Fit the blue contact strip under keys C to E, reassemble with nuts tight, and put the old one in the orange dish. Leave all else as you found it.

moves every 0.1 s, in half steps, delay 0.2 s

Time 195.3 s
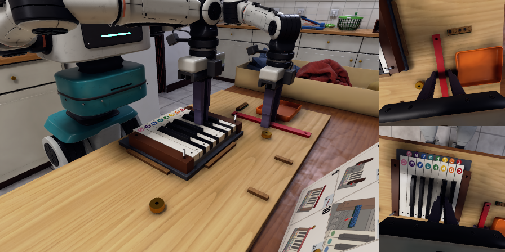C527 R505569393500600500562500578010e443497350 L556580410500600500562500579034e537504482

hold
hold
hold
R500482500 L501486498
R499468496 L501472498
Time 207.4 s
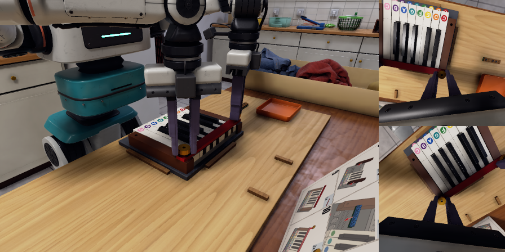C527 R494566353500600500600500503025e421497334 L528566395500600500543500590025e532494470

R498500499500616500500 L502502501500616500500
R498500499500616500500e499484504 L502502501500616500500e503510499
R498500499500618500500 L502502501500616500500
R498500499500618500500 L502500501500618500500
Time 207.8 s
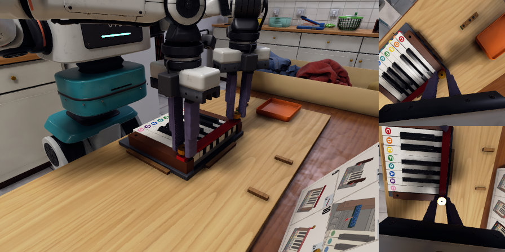C527 R495566353500600500556500417025e421493335 L528566395500600500599500511025e533498470

R498500499500616500500 L502500501500618500500e502508501
R497500501500616500500 L502500501500616500500
R497500501499618502500e503480510 L502500501500616500500
R497500501501618503500 L502500501498616499500
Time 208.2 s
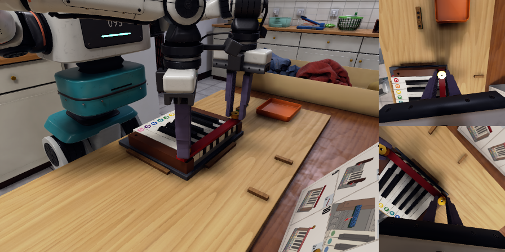C527 R495566353501600500470500405025e421491336 L528566395500600500571500429025e533500469

R497500501502616501500 L502500501498616499500e502504501
R497500501500616500500 L502500501500618500500
R497500501500616500500 L502500501500618500500
R497500501500616500500e504478512 L502500501498616499500e502504501
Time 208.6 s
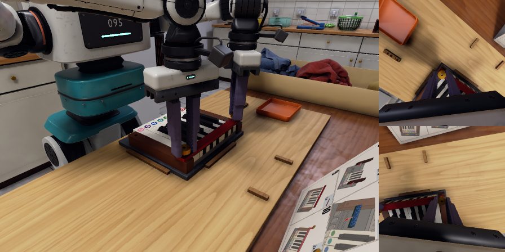C527 R494566352501600500407500464025e421487338 L528566395499600500489500401025e533502469

R499500502499618502500 L502500501498616499500
R499500502499610502510 L503502499500608500510
R499500502500566500507 L503502499500568500507
R499500502500522500500
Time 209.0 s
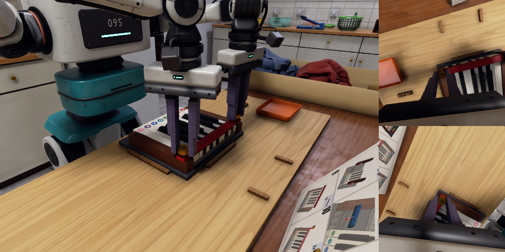C527 R494566352500600499413500549025e422482340 L528566395500600500417500444025e534504469

L500500500
L498498499500500500500
hold
R500500500502492501500 L500500500500492500500
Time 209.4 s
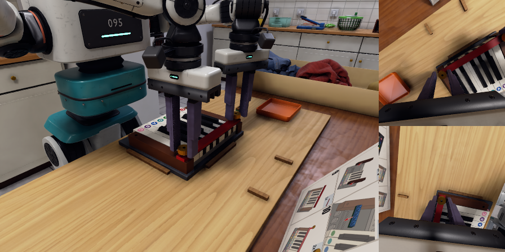C527 R494566353500600499418500557032e422482341 L528567395500600500412500453032e534504469

R500500500502452501500 L500500500500450500500e499492502
R501500498500408500500 L500500500500406500500
R501500498500388500500 L498500499500388500500e499492502
R500502500500386500500 L500500500500384500500
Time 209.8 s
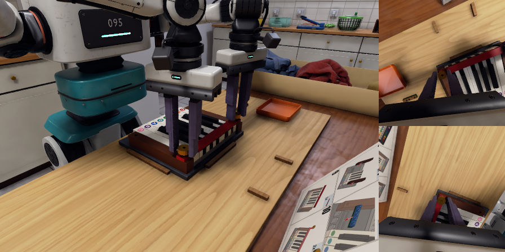C527 R494566353500600500403500524032e422484339 L528566395500600500435500424032e534503469

R500500500501386498500e496514492 L502500501501384498500e499490502
R500500500500384500500 L500500500500384500500
R500500500500384500500 L498500499500384500500e499490504
R500502500500386500500 L500500500500382500500
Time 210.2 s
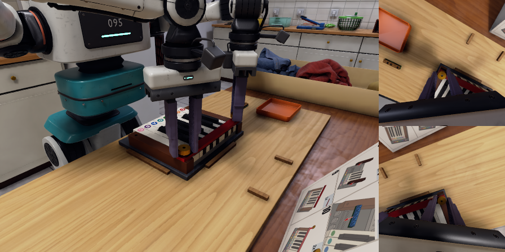C527 R494566353500600500420500440032e422488338 L528566395500600500518500402032e533502470

R500500500500386500500 L500500500500384500500e498490499
R500500500500384500500 L500500500500384500500
R500500500500384500500 L500500500500384500500e497488501
R500500500502386501500 L500500500500384500500
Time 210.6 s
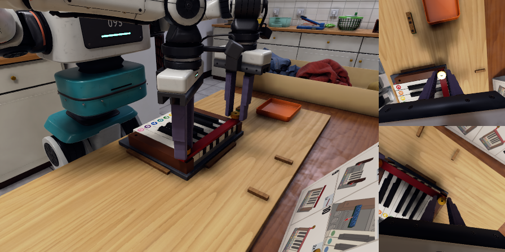C527 R494566353500600500496500400032e422492336 L528567395500600500588500452032e533500470

R500500500502386501500e499508497 L500500500500384500500
R500500500500386500500 L500500500499384502500e497488497
R500500500500386500500 L500500500499382502500
R500500500500386500500 L500500500500382500500e496486499
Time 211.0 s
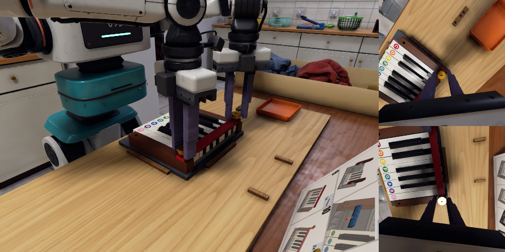C527 R494566353500600500574500433032e421494335 L528567395500600500592500538032e532497470

R500500500500384500500 L498500499502384501500
R500500500500384500500 L498498499500384500500
R500500500502386501500 L500500500500384500500e496486501
R500500500500386500500 L501500503500384500500
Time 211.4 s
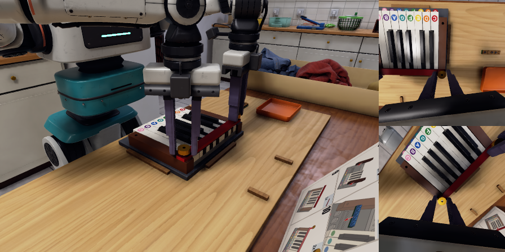C527 R494566353500600500600500504032e421496334 L528566394500600500538500592032e532495469

R500502500500386500500 L500500500500384500500e494482500
R500500500500386500500 L500500500500384500500
R500500500500384500500e502502501 L500500500500384500500
R500500500500392500500 L500500500498392499500
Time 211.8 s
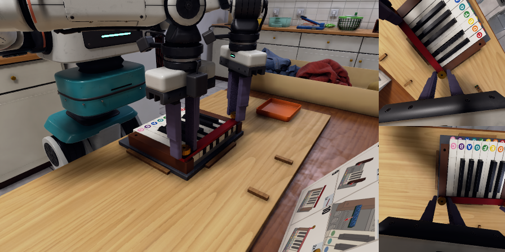C527 R494566353500600500552500585032e422500334 L528567395500600501443500582032e530491469

R500500500500434500500 L500500500500434500500
L500500500500478500500
R500500500 L500500500500496500500
R500498500498500499500
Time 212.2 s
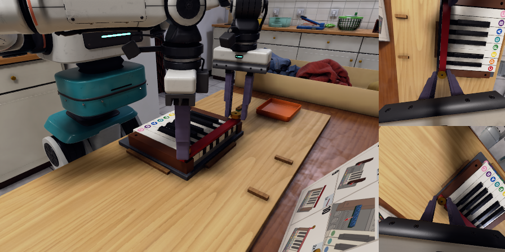C527 R494567353500600500503500600032e422500334 L528566395500600500410500543032e530489469

hold
R500500500500500500500
L501500498
R496498494 L505498493
R495496490 L507498492e495496490
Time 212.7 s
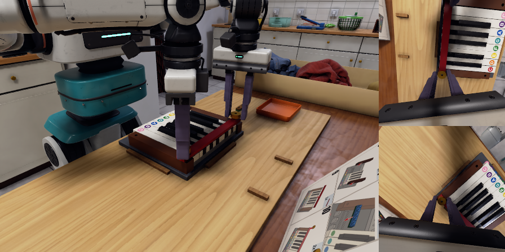C527 R494566353500600500503500600032e421500334 L528566395500600500409500542032e530489469

R515498495 L510498512e502492511
R537500496 L519498530
R538500482 L533500527
R524500464 L544500507
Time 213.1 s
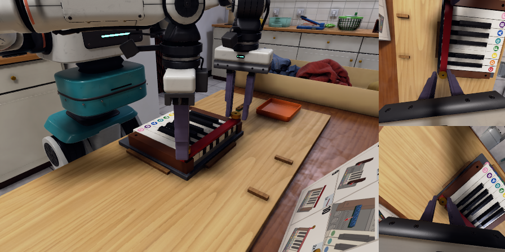C527 R496566352500600500503500600032e424500335 L530566396500600500409499542032e530489471

R502500454 L544500484
R484500456 L530500470
R469500478 L503500467
R458500500 L483500464
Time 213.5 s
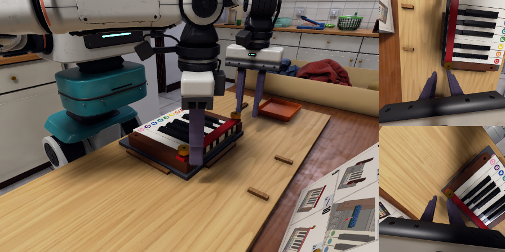C527 R500566345501600500503500600032e424501335 L538566396499600501409499542032e531491469

R453500507 L477500462
R456500505 L479500463
R465500520 L472500477
R478500537 L461500497e496486501
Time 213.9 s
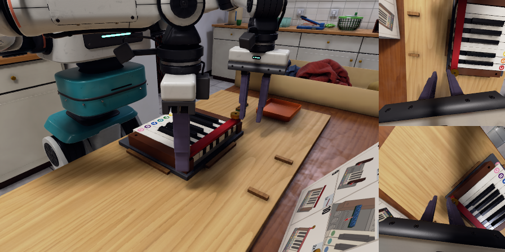C527 R492566343501600499503501600032e416501331 L536566388500600501409500542032e527492462

R498500546 L458500517
R513500541 L470500530
R529500521 L495500537
R540500500 L518500538
